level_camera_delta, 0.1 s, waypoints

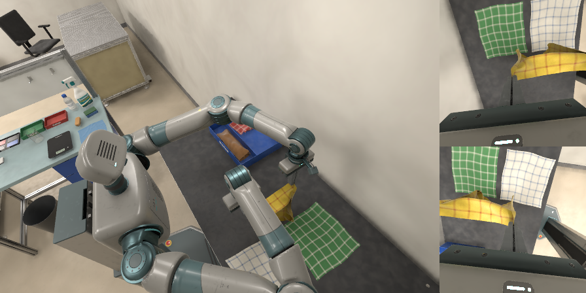R -13 857 369, 4 100 3, -86 5 -51, 2. L 188 855 487, 0 100 0, -86 0 -51, 2. Base. Camera 1150, -10 77 63, 99 13 0

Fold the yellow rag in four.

R502500497500502499498 L501501497500501500498 B500499500
